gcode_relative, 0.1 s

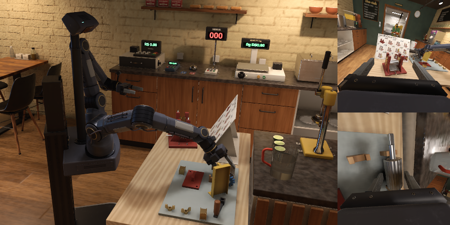R 645 -489 61, 58 -32 -75, 66 -36 66, 60. L 326 203 266, 82 -57 -7, -56 -82 11, 110. Base. Camera -22 -1740 886, 26 90 -36, 96 -27 3

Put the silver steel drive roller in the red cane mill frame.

T1 G91 G1 X2.4 Y-1.6 Z-3.8
